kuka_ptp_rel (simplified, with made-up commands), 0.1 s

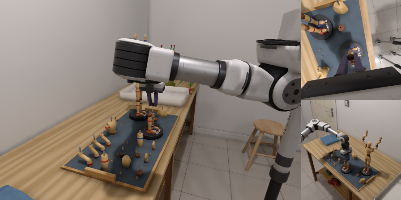R joints -25 100 94 109 80 73 8, 653 -271 168, -1 -18 -98, -100 0 1, 18. Torso joints 669. Base. Camera 395 523 486, 30 -89 -34, -94 -33 1

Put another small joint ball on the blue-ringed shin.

PTP_REL {A1 -0.02, A2 -0.10, A3 0.16, A4 -0.01, A5 0.15, A6 -0.11, A7 0.04}
GRIP(0.1)
